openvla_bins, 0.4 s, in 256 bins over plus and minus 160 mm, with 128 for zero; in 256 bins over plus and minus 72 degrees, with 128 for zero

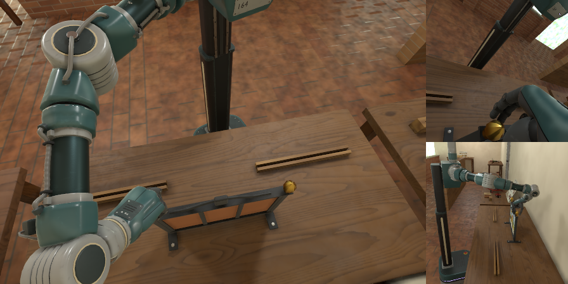R -148 162 486, 4 49 87, 35 -82 45, 32, tips 15 24 125, 24 70 126, 6 70 126, -10 41 66, -21 39 60. Base. Camera 775, -3 -50 -87

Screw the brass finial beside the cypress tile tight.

128 128 128 127 111 98 85 128 128 128 128 128 128 128 128 128 128 128 128 128 128 128 128 128 128
